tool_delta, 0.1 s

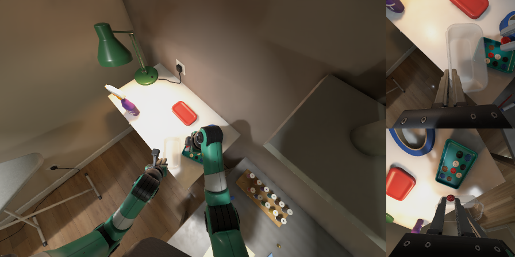R -27 607 143, -33 94 9, -13 5 -99, 20. L -146 642 83, -2 90 44, 100 1 2, 6. Base. Camera 737, 0 93 36, 100 0 0

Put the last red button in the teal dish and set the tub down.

R550501535504501523480 L500500500500500500494 B500500500
